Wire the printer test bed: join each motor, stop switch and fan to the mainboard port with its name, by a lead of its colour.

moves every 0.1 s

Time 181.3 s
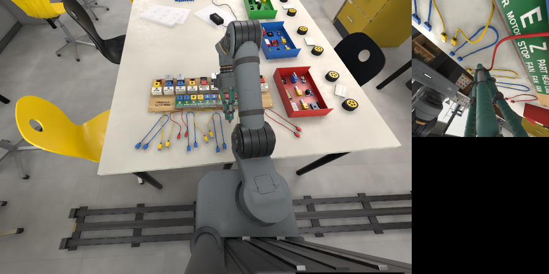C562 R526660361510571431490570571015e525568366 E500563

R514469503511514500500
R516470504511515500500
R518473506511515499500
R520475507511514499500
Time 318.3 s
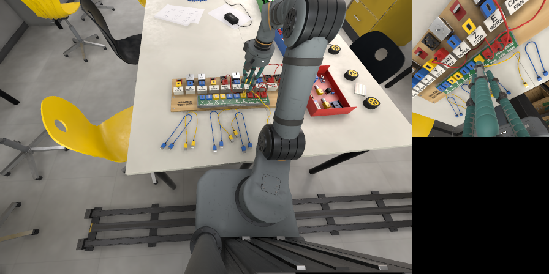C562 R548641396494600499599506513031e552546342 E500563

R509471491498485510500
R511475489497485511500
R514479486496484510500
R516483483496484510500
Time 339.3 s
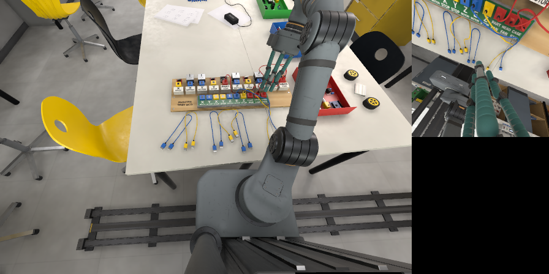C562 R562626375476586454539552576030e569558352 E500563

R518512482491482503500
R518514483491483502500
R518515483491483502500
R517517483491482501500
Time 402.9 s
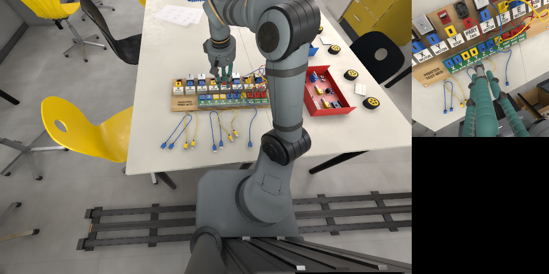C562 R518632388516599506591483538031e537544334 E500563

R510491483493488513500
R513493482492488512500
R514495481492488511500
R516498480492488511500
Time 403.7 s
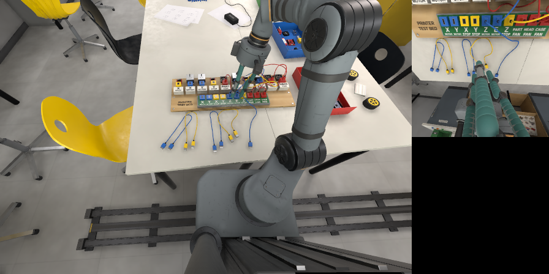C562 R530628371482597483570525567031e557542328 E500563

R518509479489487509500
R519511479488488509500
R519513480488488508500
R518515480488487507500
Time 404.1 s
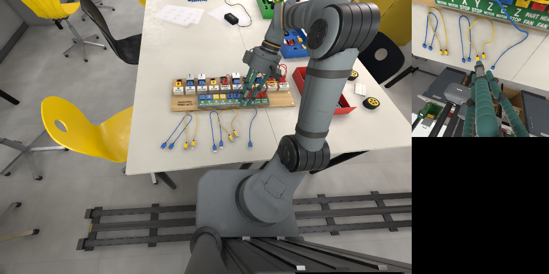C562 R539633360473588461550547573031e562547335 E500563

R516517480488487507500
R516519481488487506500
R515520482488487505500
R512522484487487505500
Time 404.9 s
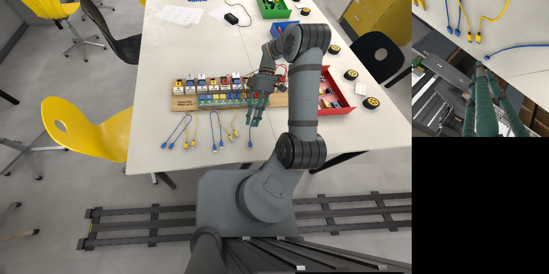C562 R549652346482561423514579559031e563569358 E500563

R502526491489489502500
R501519494492492501500
R501512496496495500500
R501506499499498500500
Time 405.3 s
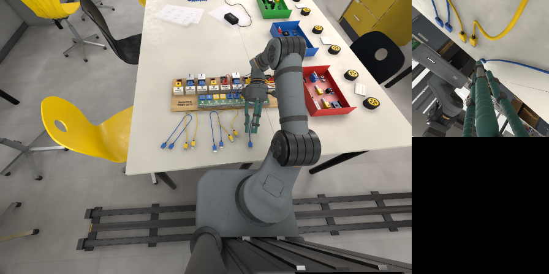C562 R550660343491550414505587550031e558581366 E500563

hold
hold
hold
R500500491500499500500
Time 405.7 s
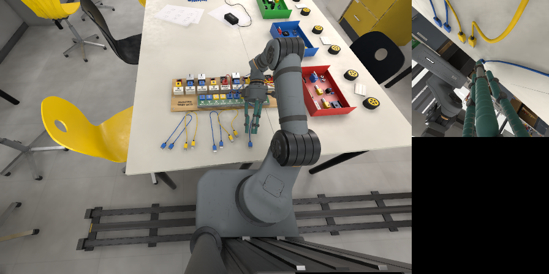C562 R550661343491550414505587550031e558581367 E500563

R500501482
R499505479500499500500
R499508481500499500500
R499510487500499500500e500504495
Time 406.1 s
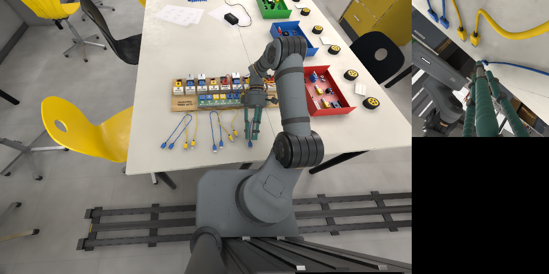C562 R550663335493550414504587549031e558579364 E500563

R500510494
R500508497
R500506500500500500470
R500504501
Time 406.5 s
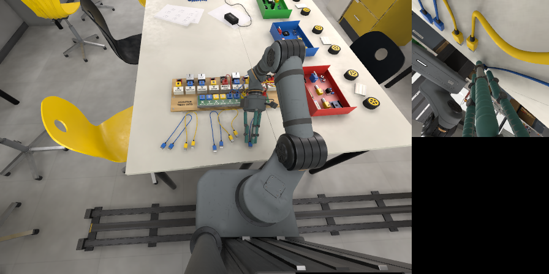C562 R550666333493550413504587549029e558582364 E500563

R500503501
R500502500
R500502500501500500500
hold
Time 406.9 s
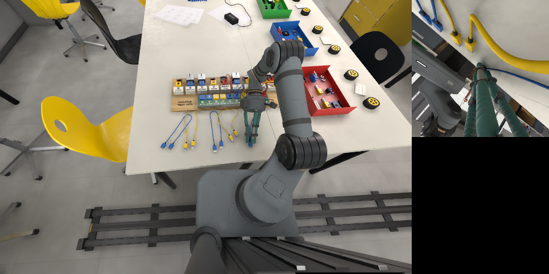C562 R550667334493550413504587549021e558582364 E500563

hold
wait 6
R500498500
R500492500501501500500
R501482500503503500500
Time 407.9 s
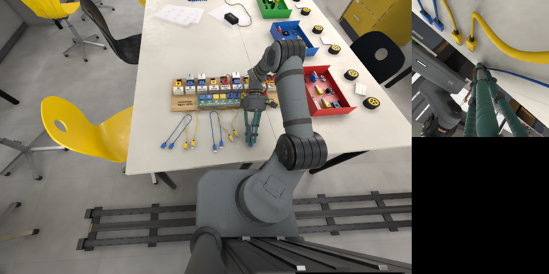C562 R550665334493551414504586550020e558580363 E500563

R502473500506506499500
R502467501510509499500
R502464503512511498500
R502463505512513497500
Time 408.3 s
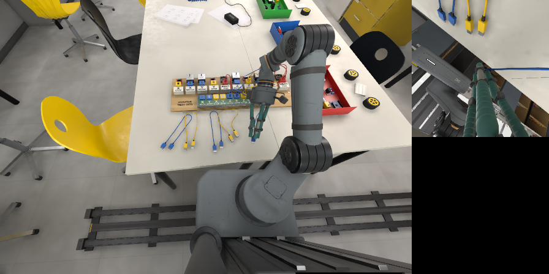C562 R551652334484563424513578561020e564563351 E500563

R502464508512514497500
R501467511512513496500
R500469514512513495500
R499471517512513495500
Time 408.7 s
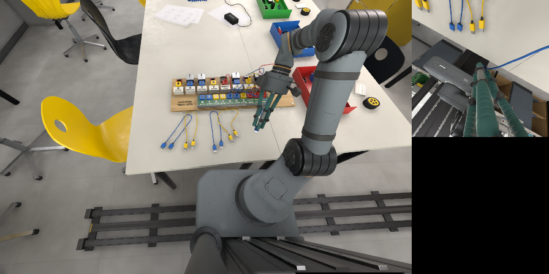C562 R551638339475578442531563571020e569548333 E500563

R499473520512513495500
R499476523511513494500
R498478526511513493500
R496481529511513492500
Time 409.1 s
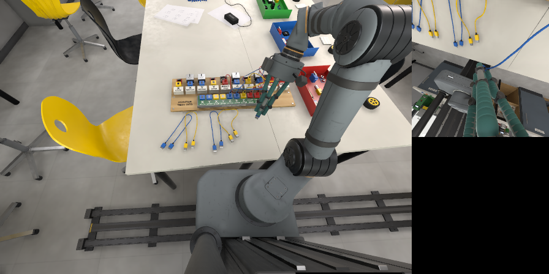C562 R551627348474589462550547573020e569541321 E500563

R496482532512513491500
R496486535511513491500
R495489536510513491500
R494492539510513490500
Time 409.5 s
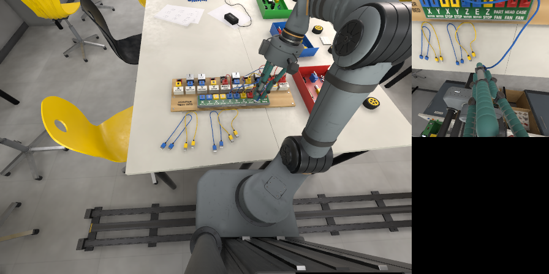C562 R549620363481596481569527567020e565539319 E500563

R493494541510513489500
R493497542509513489500
R493500543509513489500e484506519
R493504544508513488500e482509523
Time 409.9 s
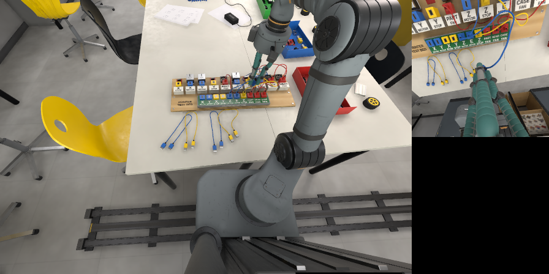C562 R547619381495600496584506554020e559541326 E500563

R492507543508513487500
R491512543507513487500
R491515542507513487500
R491520541506513486500
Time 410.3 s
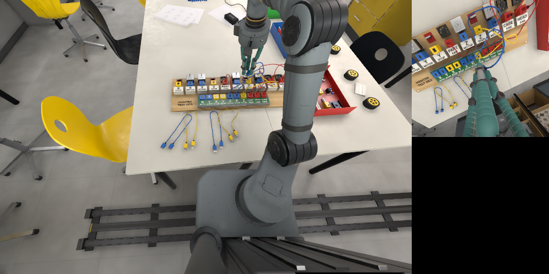C562 R543623399514599505592485536020e548546339 E500563

R491523539505513486500
R491528535505512486500
R491532530504512486500
R492534525503512486500
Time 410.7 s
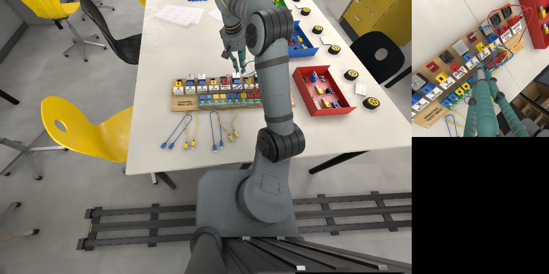C562 R540632413533594506592467519020e532559355 E500563

R492535520502511487500
R494529513502508489500
R497519507501505493500
R500509503501503497500
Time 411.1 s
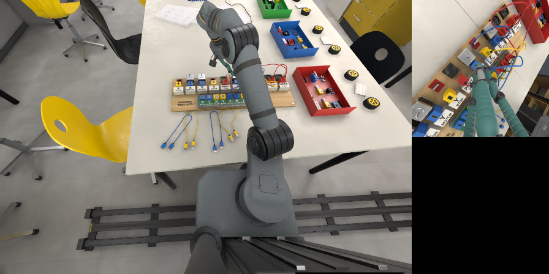C562 R537646421550587502587450503020e521573365 E500563

hold
hold
hold
hold
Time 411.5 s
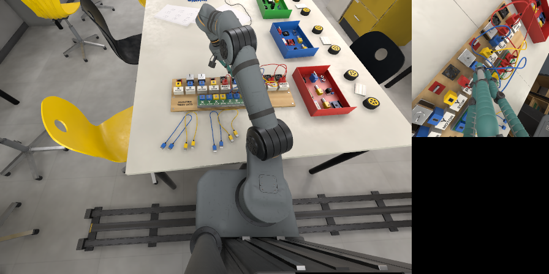C562 R537646421550586502586450502020e520573365 E500563

hold
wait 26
R499501500
R499505500501500498500
R499510499501501496500
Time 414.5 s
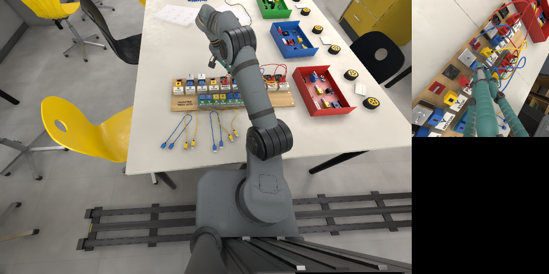C562 R537647421551586502586449502020e520574366 E500563

R500513499501501495500
R499513500501500496500
R499510500501500498500
R501508499
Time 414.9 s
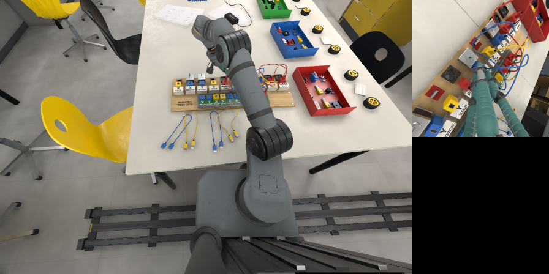C562 R536652421556583503583444501020e517577366 E500563

R501506500
R502506500
hold
hold
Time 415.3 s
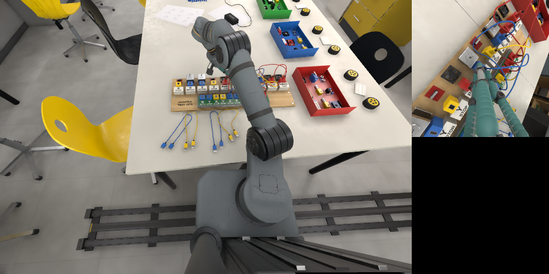C562 R536653421556583503583444500020e517578367 E500563

R502505500
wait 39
R502508500
R502511500
R503514500
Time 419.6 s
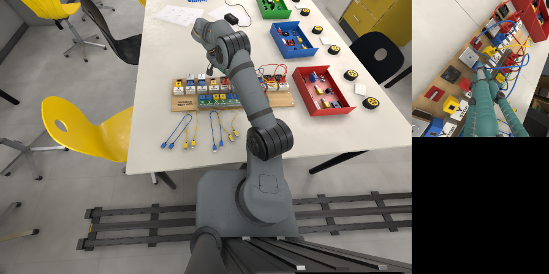C562 R536654421557582504582443500020e517578367 E500563

R503515500
R503515500
hold
hold
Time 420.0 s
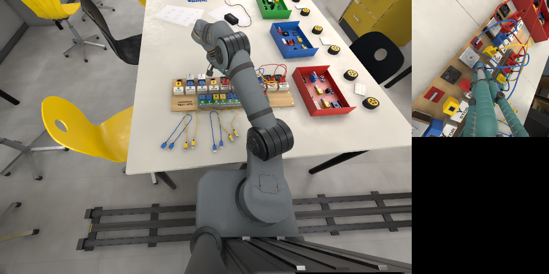C562 R536655422557582504582443500020e517579367 E500563

R502510500
R502506500
R501501500
R501500500
R500500499
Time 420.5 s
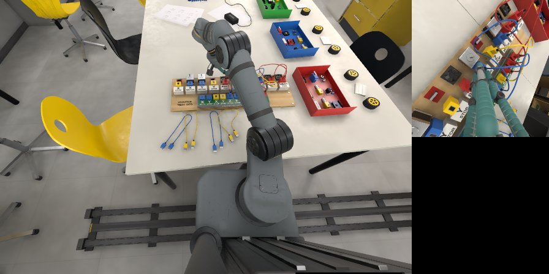C562 R536655421556583503583444500020e517578366 E500563

hold
hold
hold
hold
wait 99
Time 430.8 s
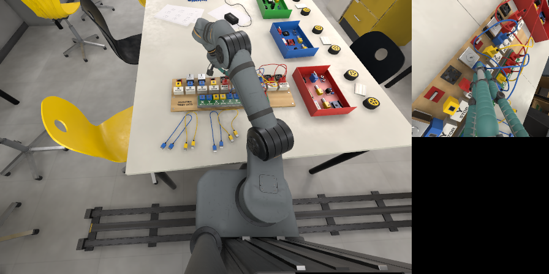C562 R536655421556583503583444500020e517578366 E500563

R500500499500500500510
R500500499500500500505
hold
hold
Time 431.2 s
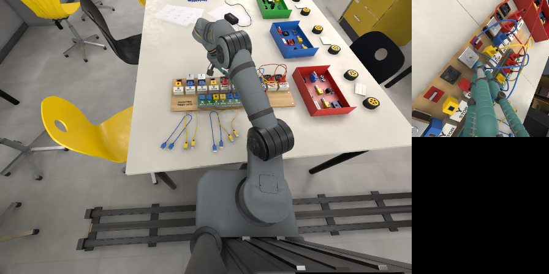C562 R537655421555583503583444500025e518578366 E500563

R498499500
R496495500
R493490500
R488483499500498502500
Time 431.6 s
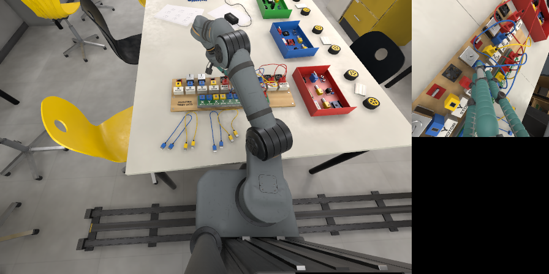C562 R535652420555583503583445501025e517577366 E500563

R486478497499495504503
R485475495499491507500
R486476493499488510500e515474483
R487477491498487512500e521475481
